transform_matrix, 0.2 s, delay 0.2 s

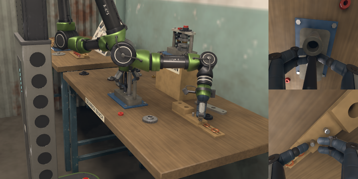R 458 -484 21, 0 0 -100, 64 77 0, 19, tips 0 -18 130, 12 17 130, -12 17 130. L 294 -98 59, -6 5 -100, 100 0 -6, 16, tips 0 17 129, 12 -16 130, -12 -16 130. Base. Camera -309 -1370 529, 43 84 -32, 89 -45 3
right matrix: -0.770 0.638 -0.001 0.458 0.638 0.770 0.002 -0.484 0.002 0.000 -1.000 0.021; gripper: 0.019; thumb: 0.000 -0.018 0.130; index: 0.012 0.017 0.130; middle: -0.012 0.017 0.130
left matrix: -0.002 0.998 -0.057 0.294 0.999 0.004 0.047 -0.098 0.047 -0.057 -0.997 0.059; gripper: 0.016; thumb: 0.000 0.017 0.129; index: 0.012 -0.016 0.130; middle: -0.012 -0.016 0.130
base: 0.000 0.000 0.000

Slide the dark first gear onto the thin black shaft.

right matrix: -0.770 0.637 -0.002 0.458 0.637 0.770 0.002 -0.484 0.003 0.001 -1.000 0.020; gripper: 0.013; thumb: 0.000 -0.013 0.130; index: 0.012 0.012 0.130; middle: -0.012 0.012 0.130
left matrix: -0.001 0.998 -0.056 0.294 0.999 0.004 0.046 -0.099 0.046 -0.056 -0.997 0.058; gripper: 0.000; thumb: 0.000 0.013 0.128; index: 0.012 -0.012 0.128; middle: -0.012 -0.011 0.128
